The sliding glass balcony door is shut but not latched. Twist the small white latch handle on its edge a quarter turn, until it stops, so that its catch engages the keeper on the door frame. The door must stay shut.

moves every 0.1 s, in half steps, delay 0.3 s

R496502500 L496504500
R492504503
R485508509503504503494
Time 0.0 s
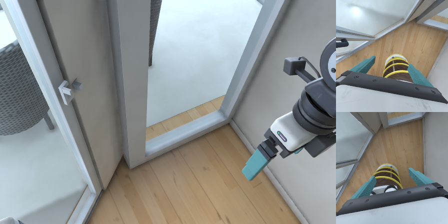C555 R562616305500600500586500550110e596583234 L452628258500600500587500550110e498586190

R472514518506508507500
R460522526509510510486
R442530538513512515500
R429536547520514518476
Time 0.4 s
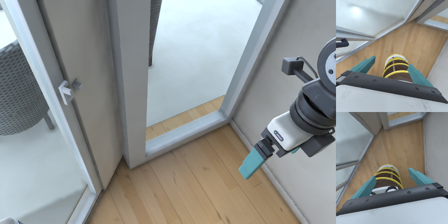C555 R559618307497600502588502548110e596583234 L452628258500600500587500550110e498586189

R415544558525516522500
R405550567528514526490
R398552571532510527500
R396552572534508526489
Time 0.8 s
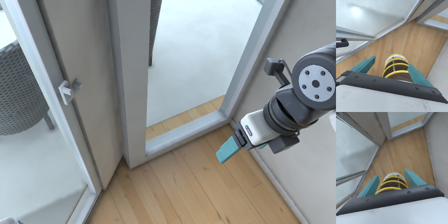C555 R544625317485597517592508539086e596583234 L452628258500600500587500550110e498586189

R396552572536504527500
R396550572538500528490
R397548570539496526500
R395550569540492524490
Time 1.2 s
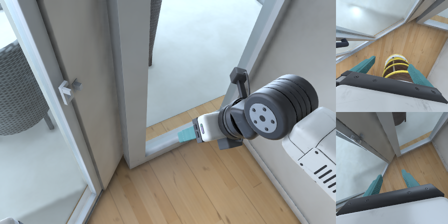C555 R523637333468586540592517536065e594584235 L452628258500600500587500550110e498586189

R395548569541486525500
R394546567541482525495
R394546567543480526500
R393546564543476526500
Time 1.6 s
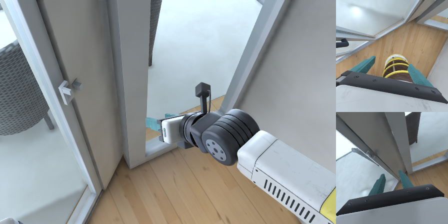C555 R500647348451564560585522547045e588585243 L452628258500600500587500550110e498586189

R394544562542472528500e466558610
R396542561544470528500e466576621
R398540551540468529500e468592621
R412536546536468527500
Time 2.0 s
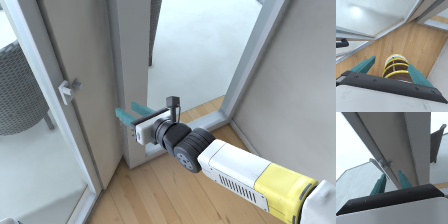C555 R478656363431533564571519567040e577595262 L452628258500600500587500550110e498586189

R424530538533470524500
R435526532528474521500
R445520526522478519500
R453518521519482517500
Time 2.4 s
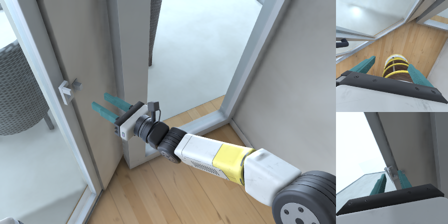C555 R459663373414501551551510586040e569616286 L452628258500600500587500550110e498586189

R464514517514486513500
R472512514511488509500
R479508508508492508500 L497502501
R485508504505494504500
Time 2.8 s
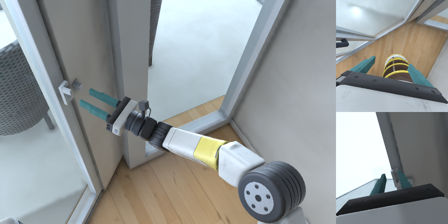C555 R449667377408484537537503593040e563634297 L452628258500600500587500550110e498586189

R492506503
hold
hold
hold
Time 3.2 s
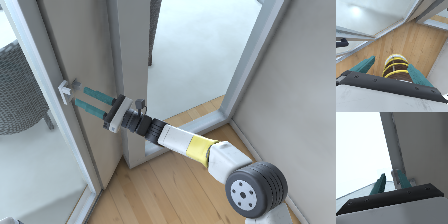C555 R446667378407479531532500595040e560641300 L452628258500600500587500550110e498586189

R496504500
R495506502
R492506503
hold
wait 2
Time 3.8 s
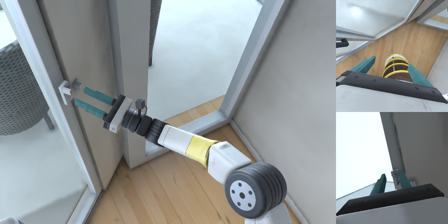C555 R445668379407479532532500595040e560642300 L452628258500600500587500550110e498586189

R487504505500500500486
R474504510500498500500
R457504514
R449502517499498502500
R459502514
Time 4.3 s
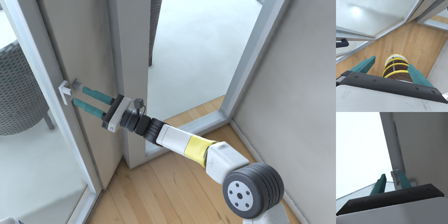C555 R443668380407479531532500595040e558644300 L452628258500600500587500550110e498586189

R474502510500500500500
R487502505
hold
hold
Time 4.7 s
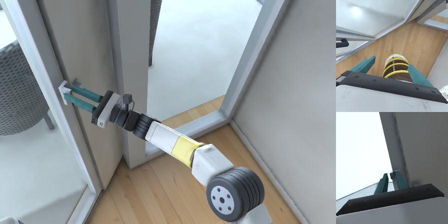C555 R435668382407479530530500595026e551652300 L452628258500600500587500550110e498586189

R496504500500500500474
hold
hold
hold
hold
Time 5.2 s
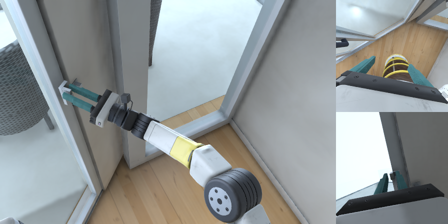C555 R434668382407479530530500595026e550652300 L452628258500600500587500550110e498586189

hold
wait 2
R498502505493500501500
R501500513482500505500
R503498523466498511500
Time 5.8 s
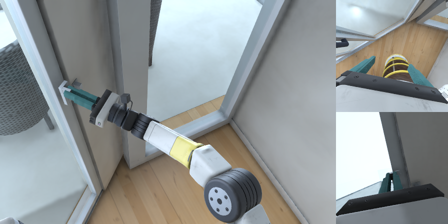C555 R434668382407479530531500595010e550652300 L452628258500600500587500550110e498586189

R507498534452498514500
R508500541442500518500
R510506546434500521500
R510512546431500522500
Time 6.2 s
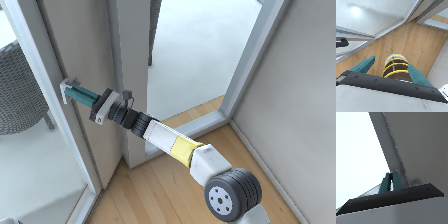C555 R435667386408479534530522593010e551652301 L452628258500600500587500550110e498586189

R510518546431500522500
R509524543431500522500
R507530543431500522500
R507536538432500520500
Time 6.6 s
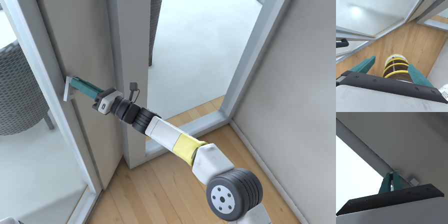C555 R438668395411484543522568570010e552654302 L452628258500600500587500550110e498586189

R505538533435500519500
R503538528442500518500
R501536522450500515500
R499532517459502513500
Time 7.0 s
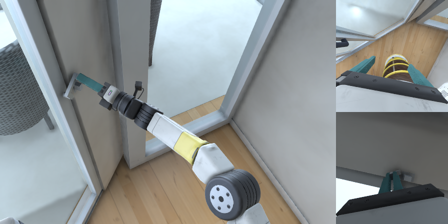C555 R441673402413494548509595529010e552658302 L452628258500600500587500550110e498586189

R499528513467502510500
R498524510477500507500
R497518507485500504500
hold
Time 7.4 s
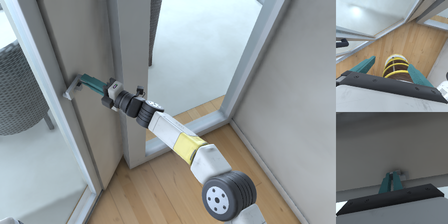C555 R442678405413500549500600500010e550660303 L452628258500600500587500550110e498586189

hold
R497516507497502501515
R496514505501502498524
R496512505503502497500
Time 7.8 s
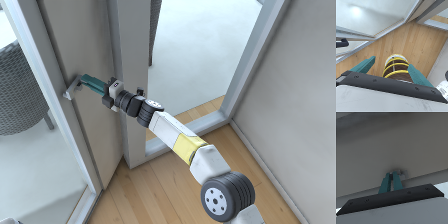C555 R442678405413501549498600495011e550661302 L452628258500600500587500550110e498586189

R499506502505502498534
R515498496
R535500489500500500540
R564500480
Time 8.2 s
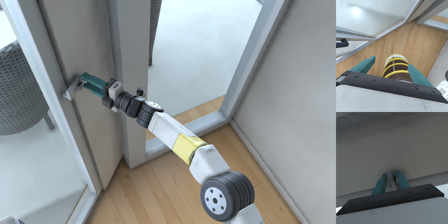C555 R442679405413500550500600499050e551661303 L452628258500600500587500550110e498586189

R585502472500498500540
R594502470
R590504470
R570504476
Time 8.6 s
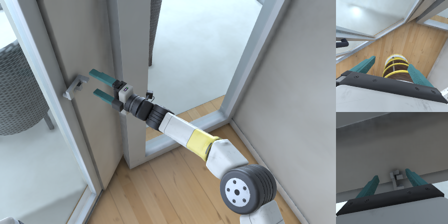C555 R455678401413500550500600500110e565648304 L452628258500600500587500550110e498586189

R544504485
R520504494 L495504502
hold
R497504501
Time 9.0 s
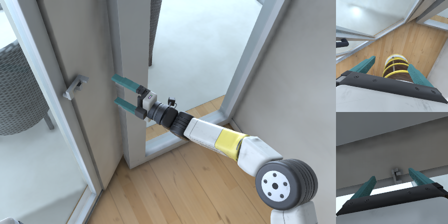C555 R472678396413500550500600500110e579637303 L452628258500600500586500550110e498586189

hold
hold
hold
hold
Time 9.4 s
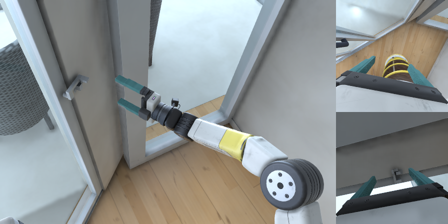C555 R473679396413500549500600500110e579637303 L452628258500600500587500550110e498586189

R497504501
hold
hold
hold
